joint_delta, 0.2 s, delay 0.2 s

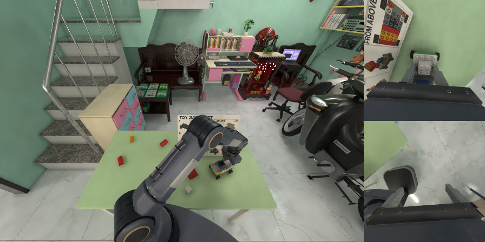R joints 10 -17 -27 115 -25 70 -24, 221 -442 1014, 0 1 -100, -10 -99 -1, 110. L joints -36 68 -12 72 -8 51 -8, 514 -70 797, 0 0 -100, -69 -72 0, 46. Torso joints 485. Base. Camera 48 32 1505, 67 30 -68, 40 -91 0

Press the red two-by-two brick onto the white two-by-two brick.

R500500500500500500500500 L488406500558491536486500 B500500500
